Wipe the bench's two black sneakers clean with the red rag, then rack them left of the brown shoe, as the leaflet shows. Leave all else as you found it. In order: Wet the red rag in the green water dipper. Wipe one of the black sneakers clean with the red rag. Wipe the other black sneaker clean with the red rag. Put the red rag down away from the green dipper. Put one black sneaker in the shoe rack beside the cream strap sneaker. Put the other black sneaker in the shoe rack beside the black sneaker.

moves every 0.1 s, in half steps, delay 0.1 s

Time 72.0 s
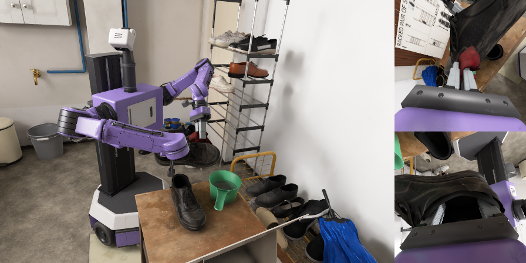C525 R482626465486559580402504480076e409582426 L510617479510580440445554563011e518564594

R504500499 L349516468
L345514466e430448434
R503500501501500497500 L346516461
L353522453
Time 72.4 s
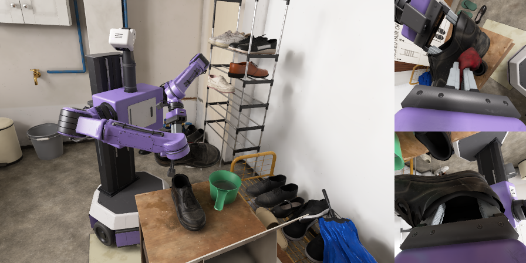C525 R482626465486559579402503480076e409582426 L483619473510580441445554563011e510556583

L383528450
R506498501502502496500 L419530454
L475504478498502501500
L522476507
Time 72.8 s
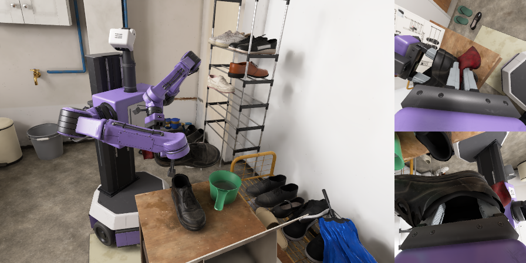C525 R482626464486560579402505479076e409582426 L464623466510580441445554564011e498553569

R506498501502502499500 L582466531
L628474540
L658488534e562520586
L666492529
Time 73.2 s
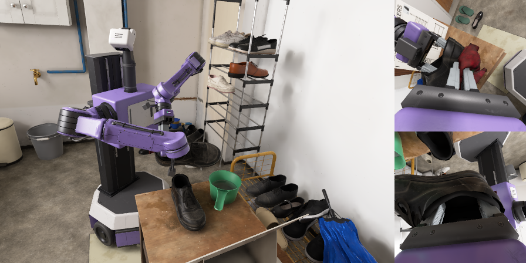C525 R482626465487560579402505480076e409582426 L477618471508580440445554564011e504554576

L664488525
L661484529
R502500499501498497500 L659488526
L654496522
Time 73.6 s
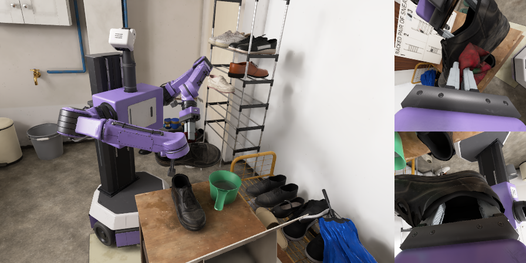C525 R482626465487560579402505480076e409582426 L504615476508580440445554564011e515561588

R502500499 L647510515
L633518513
L592518507
hold
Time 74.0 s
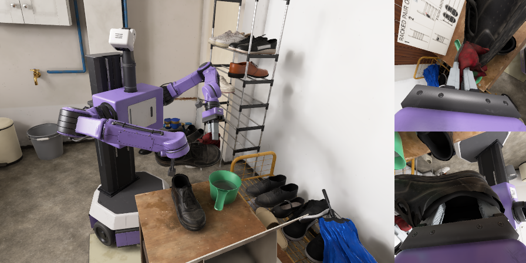C525 R482626465487560579402505480076e409582426 L529617479508580440445554564011e522569594

L512504499
hold
hold
hold
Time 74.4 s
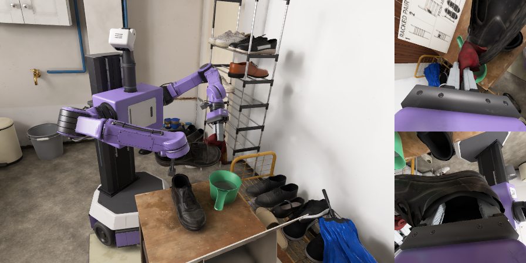C525 R482626465487560579402505480076e409582426 L532617479509580440445554564011e523570594

hold
L500498500
L500496500
hold
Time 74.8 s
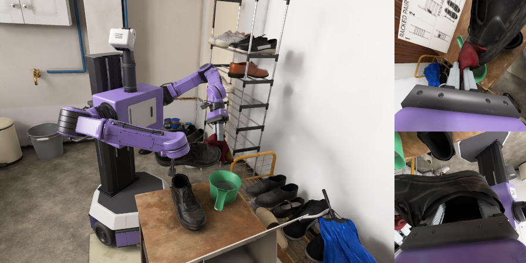C525 R482626465487560579402505480076e409582426 L532617479509580440445554564011e523570594

hold
hold
hold
hold
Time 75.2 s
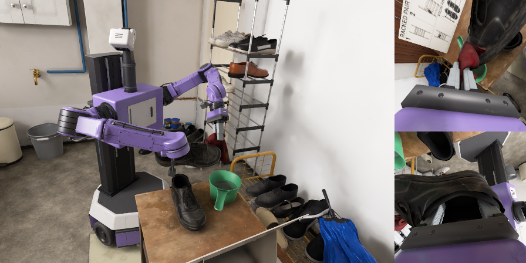C525 R482626465487560579402505480076e409582426 L532617479509580440445554564011e523570594

hold
hold
hold
R503498501506500498500 L453488489
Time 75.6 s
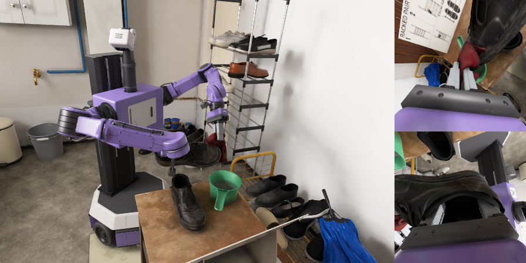C525 R482626465487560579402505480076e409582426 L532617479509580440445554564011e523570594

R503494501513498498500 L406476477502500499500
R500494500513498498500 L366476471e455440478
R499496498510498498500 L360488473e453442474
L356506475e452448470
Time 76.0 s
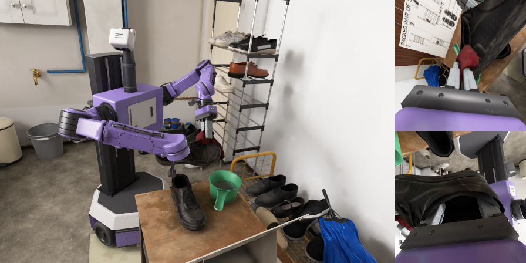C525 R482625465486556582402506479076e409583426 L516613476510580441445554564011e519565591

L354518475e451454461
L349520476499502503500e445454453
R506496501501500494500 L346520475
L345514469
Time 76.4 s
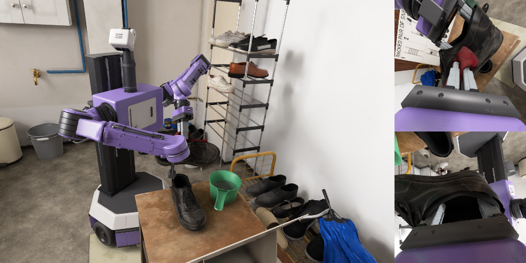C525 R482625465485555582402506479076e409583426 L491615472510580441445554564011e511558584

R507496503 L346518461
L369524452
L407530450
L472506473
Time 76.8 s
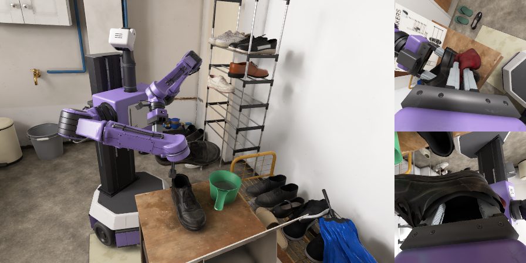C525 R482625465486556582403507478076e409583426 L465618466510581442445553564011e499552571

L532480504
L595468529e541496569
L635480540
R503500498501500497500 L655492534
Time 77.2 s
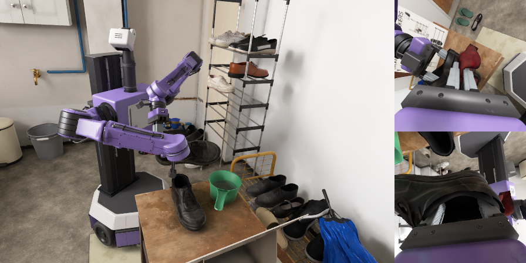C525 R482625465486556582403507479076e409583426 L471615466508580441445554564011e500553571

L658496524
R502500499 L656492518
L652488516
L652492519
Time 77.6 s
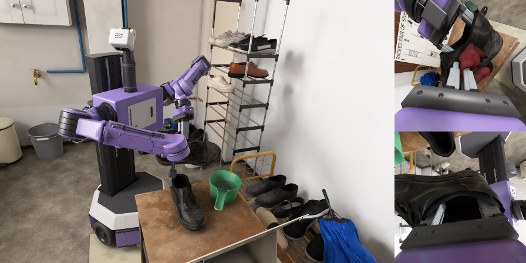C525 R483625465487556582402508479076e409583426 L497613471508580441445553565011e512559583

R500500500501498497500 L649502518
R502500499 L646518521
L628526516
L545514498
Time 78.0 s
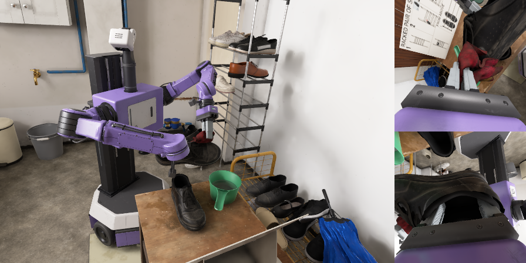C525 R483625465487556582403507479076e409583426 L523614475508580441445553565011e519566589

L451492475e475468485
L378478465
R499500498501500494500 L356482468
L358496477
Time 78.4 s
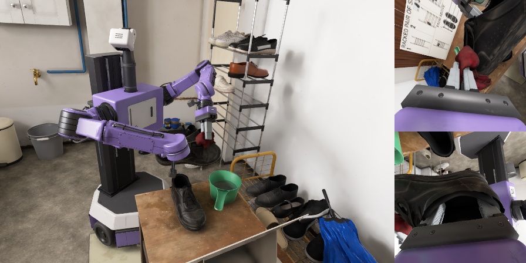C525 R482625465486556581403508479076e409583426 L515612471509580441445554564011e518565587

R506500501 L361508482
R504498499501500497500 L358514484
R504496499 L355514484501502502500
L348514474e429458447
